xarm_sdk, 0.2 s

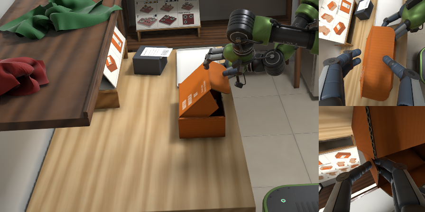R 454 -76 106, 92 38 -8, -38 92 9, 0, tips 0 -8 143, 12 7 144, -12 8 145. L 425 33 190, 52 -55 -65, -81 -5 -59, 50, tips 0 34 145, 12 -33 146, -12 -33 146. Base. Camera 525 1422 912, 6 -85 -52, -100 -2 -8
right.set_servo_cartesian([454.3, -76.4, 106.0, 130.5, 83.3, 152.9])
right.set_gripper_position(0)
right.move_thumb(0.0, -7.6, 142.8)
right.move_index(11.5, 6.5, 143.7)
right.move_middle(-11.5, 8.1, 145.3)
left.set_servo_cartesian([425.0, 32.6, 189.9, -138.0, -28.3, -109.3])
left.set_gripper_position(336)
left.move_thumb(0.0, 34.1, 145.4)
left.move_index(11.5, -32.7, 146.5)
left.move_middle(-11.5, -32.9, 146.5)
base.move(0.0, 0.0, 0.0)

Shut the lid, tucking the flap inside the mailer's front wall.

right.set_servo_cartesian([454.1, -76.4, 106.2, 129.9, 83.5, 152.5])
right.set_gripper_position(1)
right.move_thumb(0.0, -9.6, 142.8)
right.move_index(11.5, 7.5, 143.7)
right.move_middle(-11.5, 10.1, 145.3)
left.set_servo_cartesian([433.0, 34.6, 181.3, -137.9, -28.2, -109.5])
left.set_gripper_position(338)
left.move_thumb(0.0, 34.3, 145.4)
left.move_index(11.5, -32.8, 146.4)
left.move_middle(-11.5, -33.1, 146.4)
base.move(0.0, -0.1, 0.0)
